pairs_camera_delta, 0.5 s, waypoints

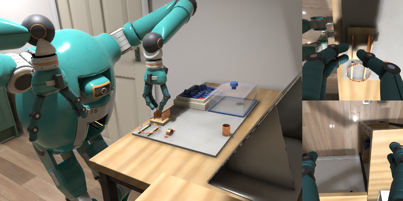R -240 58 682, 8 93 35, 57 -33 75, 126, tips 0 -75 146, 12 74 147, -12 74 147. L 24 18 992, 8 93 35, 81 14 -57, 13, tips 0 16 146, 12 -15 147, -12 -15 147. Base. Camera 437, -8 -93 -35

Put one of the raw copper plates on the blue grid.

R: position x=+0 y=+0 z=+0 | L: position x=+2 y=+17 z=+7 rotation rx=+0.0 ry=+0.5 rz=+0.2 grip=-11 thumb thumb_x=+0 thumb_y=-6 thumb_z=+0 index index_x=+0 index_y=+5 index_z=+0 middle middle_x=+0 middle_y=+5 middle_z=+0 | base forward=+0 left=+0 turn_left=+0.0
